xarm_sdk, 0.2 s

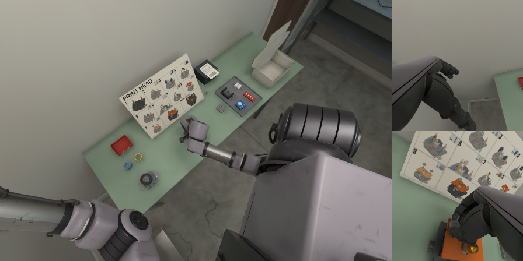R 366 -344 932, -1 2 -100, 79 -62 -2, 13, tips 14 31 124, 22 61 125, 5 59 125, -12 42 56, -28 39 51. L 606 140 1349, 0 0 -100, -100 0 0, 96, tips 15 12 123, 26 -105 124, 5 -106 125, -16 -106 122, -40 -102 103. Base. Head -66 68. Camera 183 -52 1764, 15 -34 -93, -92 -40 0
right.set_servo_cartesian([366.1, -344.5, 932.3, -179.1, -0.6, 51.9])
right.set_gripper_position(119)
right.move_thumb(14.2, 31.2, 123.8)
right.move_index(21.7, 60.6, 124.8)
right.move_middle(5.0, 58.7, 124.7)
right.move_ring(-11.7, 42.3, 56.0)
right.move_little(-27.6, 39.4, 51.0)
left.set_servo_cartesian([606.3, 140.3, 1349.0, -180.0, 0.0, -90.0])
left.set_gripper_position(850)
left.move_thumb(15.0, 12.0, 123.1)
left.move_index(25.9, -105.4, 124.4)
left.move_middle(5.0, -106.2, 125.3)
left.move_ring(-16.1, -106.4, 121.7)
left.move_little(-39.7, -102.0, 103.2)
base.move(0.0, 0.0, 0.0)
head.move(-66.4, 67.9)

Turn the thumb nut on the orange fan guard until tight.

right.set_servo_cartesian([367.1, -344.4, 932.3, -179.9, 0.2, 28.9])
right.set_gripper_position(0)
right.move_thumb(16.4, 46.2, 119.0)
right.move_index(20.7, 52.0, 122.0)
right.move_middle(5.0, 52.2, 121.8)
right.move_ring(-11.6, 42.5, 55.8)
right.move_little(-27.4, 39.7, 50.8)
left.set_servo_cartesian([606.5, 140.3, 1349.1, -180.0, 0.0, -90.0])
